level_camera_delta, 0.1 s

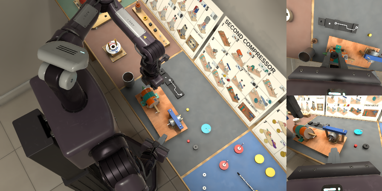R -3 1456 411, 43 53 73, 86 0 -51, 0. L -49 1400 644, 0 100 0, 63 0 -78, 23. Base. Camera 1516, -6 92 39, 100 7 0

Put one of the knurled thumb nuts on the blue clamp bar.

R500500499500500500500 L532500452500458499477 B500500500
